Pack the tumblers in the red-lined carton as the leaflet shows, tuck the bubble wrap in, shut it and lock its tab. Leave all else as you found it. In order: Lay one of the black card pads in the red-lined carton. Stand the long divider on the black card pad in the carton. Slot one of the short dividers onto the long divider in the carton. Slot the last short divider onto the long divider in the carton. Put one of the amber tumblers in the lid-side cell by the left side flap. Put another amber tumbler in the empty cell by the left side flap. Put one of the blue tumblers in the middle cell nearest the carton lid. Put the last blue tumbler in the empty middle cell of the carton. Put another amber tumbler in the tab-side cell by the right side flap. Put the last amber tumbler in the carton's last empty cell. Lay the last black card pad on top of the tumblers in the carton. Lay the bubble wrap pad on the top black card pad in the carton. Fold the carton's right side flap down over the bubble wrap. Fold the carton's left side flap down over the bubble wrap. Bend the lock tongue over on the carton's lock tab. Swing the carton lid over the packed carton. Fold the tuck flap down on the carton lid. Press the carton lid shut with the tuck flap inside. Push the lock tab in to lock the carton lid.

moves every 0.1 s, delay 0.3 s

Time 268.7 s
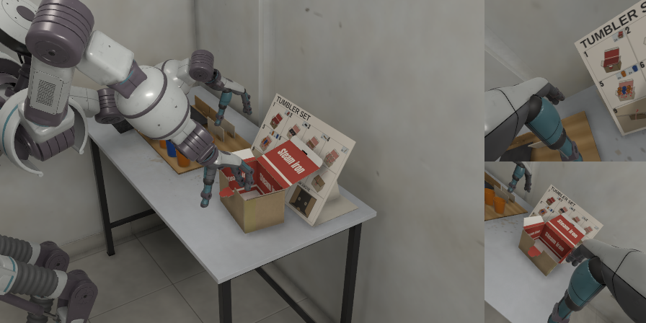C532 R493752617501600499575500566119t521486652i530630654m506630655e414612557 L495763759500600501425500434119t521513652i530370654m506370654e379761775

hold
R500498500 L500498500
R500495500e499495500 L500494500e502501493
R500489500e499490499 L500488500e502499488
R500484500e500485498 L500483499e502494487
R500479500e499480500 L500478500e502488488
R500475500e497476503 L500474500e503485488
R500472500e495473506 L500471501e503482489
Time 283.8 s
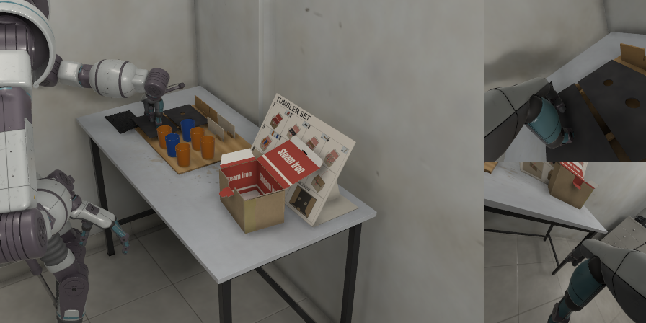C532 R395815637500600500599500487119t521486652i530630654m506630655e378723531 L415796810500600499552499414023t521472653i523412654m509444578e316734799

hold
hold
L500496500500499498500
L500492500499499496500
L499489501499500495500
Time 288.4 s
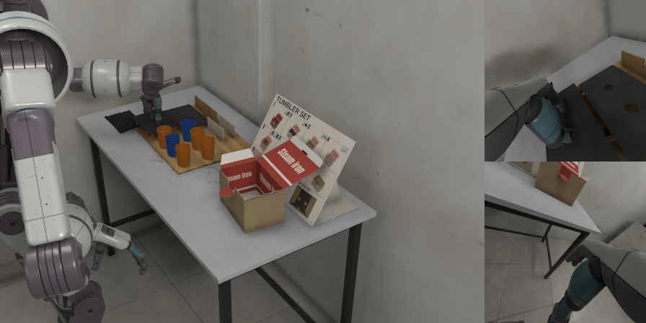C532 R412815610500600500600500498119t521486652i530630654m506630655e407724504 L414792810506600498552495415023t522471653i523412654m509444578e312729769

L500490500
L500480500
L501468499500501500500
L502463496500502500500
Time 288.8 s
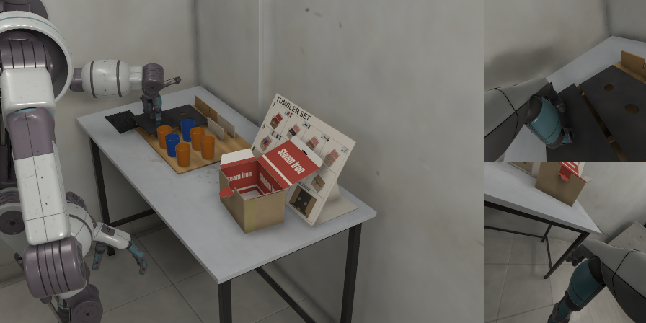C532 R411815611500600500600500498119t521486652i530630654m506630655e407724504 L414792810506600498552495415023t522471653i523412654m509444578e312729769

L506459492500506500500e500486513
L510459486500510500500e501485514
L515465479499514501500e503487512
L519474473499517501500e504491509
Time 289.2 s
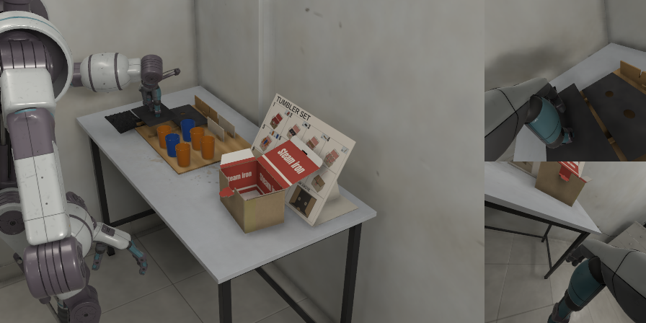C532 R412815611500600500600500498119t521486652i530630654m506630655e407724504 L415781809507600498551495414023t522471653i523412654m509444578e311726771

L521482471499519500500
L521490470500520500500
L521494470500520500500
L522495470499520499500
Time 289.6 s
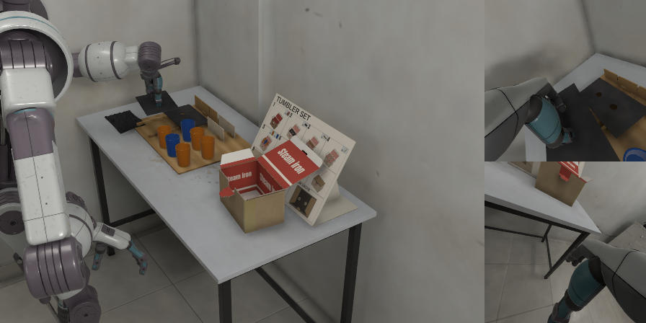C532 R412815611500600500600500498119t521486652i530630654m506630655e407724504 L419768803506600497538495408023t522471653i523412654m509444578e312721776

L522496470499520499500
L521497470499520499500e506497504
L521497470499520500500e507497505
L521497470499520499500e508498504
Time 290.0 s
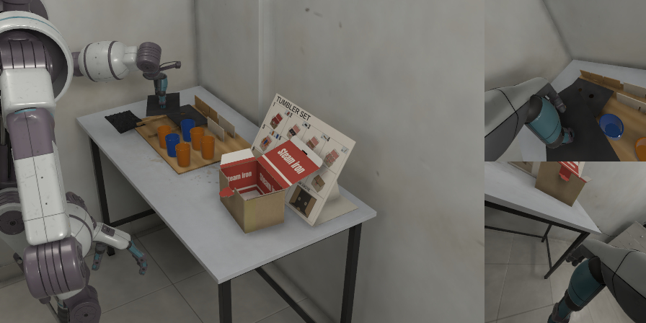C532 R411815611500600500600500498119t521486652i530630654m506630655e407724504 L429764790504600496508496400023t522471653i523412654m509444578e314720777

L521497470499520499500e509500502
L521497470500520499500e509500501
L522496470500520499500
L522497470499520499500
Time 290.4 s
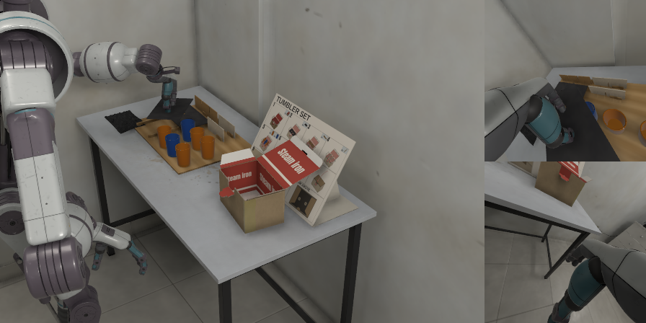C532 R411815611500600500600500498119t521486652i530630654m506630655e407724504 L437762777503600494480495402023t522471653i523412654m509444578e318719779

L521498470499520500500
L521497470499520500500
L521496469499520499500
L521497469499520499500
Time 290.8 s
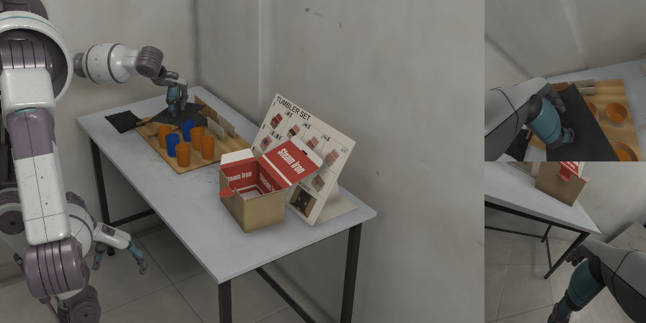C532 R412815611500600500600500498119t521486652i530630654m506630655e407724504 L445761765501600494454495411023t522471653i523412654m509444578e322720779

L521497470499520499500e516500502
L522497470499520500500e518500502
L522497470499520500500e519501500
L522496469499520499500e520502498
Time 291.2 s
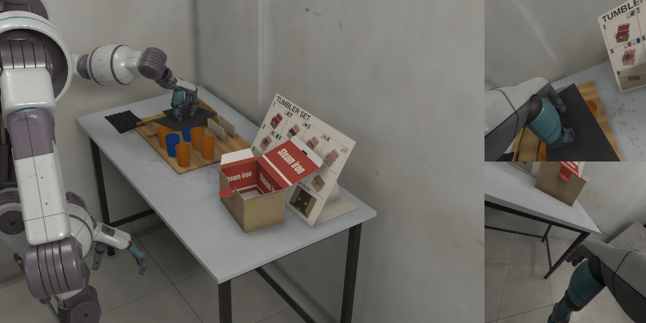C532 R412815611500600500600500498119t521486652i530630654m506630655e407724504 L453760753499600494431495428023t522471653i523412654m509444578e329721779

L521497470499520499500e519502499
L520498469499520499500e520502498
L521496470500520499500e521501498
L521496470500520498500e522500497
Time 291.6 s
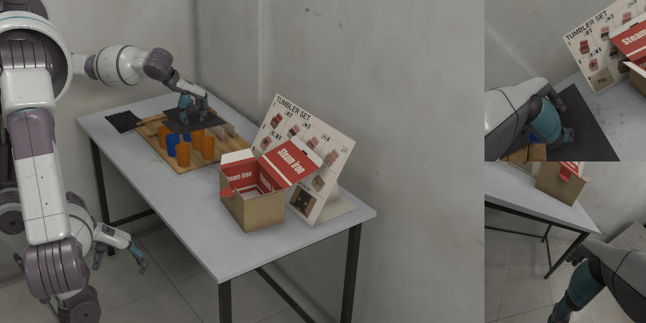C532 R412815611500600500600500498119t521486652i530630654m506630655e407724504 L461759742497600494416495447023t522471653i523412654m509444578e337722779

L522497470499520499500
L521498470499519499500
L521496469499520499500
L521497470500520498500
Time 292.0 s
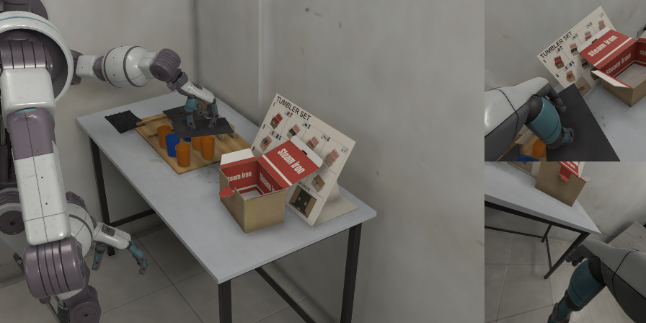C532 R412815611500600500600500498119t521486652i530630654m506630655e407724504 L470757728497600496403496475023t522471653i523412654m509444578e346722777

L521497470500520499500
L521497470500519499500
L521496469499520499500
L521497470499520499500
